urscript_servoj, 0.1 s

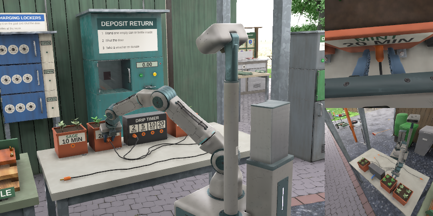R joints -27 43 -19 72 -9 37 38, 775 135 69, 55 -16 -82, -28 -96 0, 33. Torso joints 365. Base. Camera -768 1104 602, 73 -66 -20, -67 -74 -4
servoj([-0.4657, 0.7444, -0.3232, 1.2504, -0.1615, 0.6531, 0.6692])
rq_move(179)
set_torso([0.365])
set_base([0.000, 0.000, 0.0000])

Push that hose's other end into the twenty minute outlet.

servoj([-0.4904, 0.7032, -0.3360, 1.3003, -0.1708, 0.6484, 0.6812])
